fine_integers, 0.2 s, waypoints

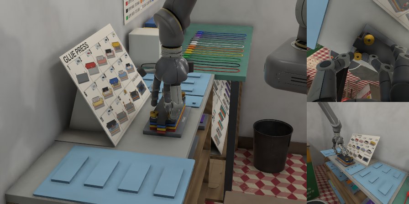R 418 191 78, 0 0 -100, 72 -70 0, 18, tips 0 -22 175, 30 95 176, 0 19 178, -30 97 176. Base. Camera -162 1225 616, 49 -78 -39, -85 -52 -1
41766,19068,7752,-28923,-12199,66,1756,0,-2176,17518,3034,9502,17628,0,1910,17758,-3034,9697,17583,0,0,0

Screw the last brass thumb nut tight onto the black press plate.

41683,19052,7845,-29392,-11017,23,305,0,-279,16738,3034,9579,17577,0,-1111,16303,-3034,9731,17571,-2,2,0
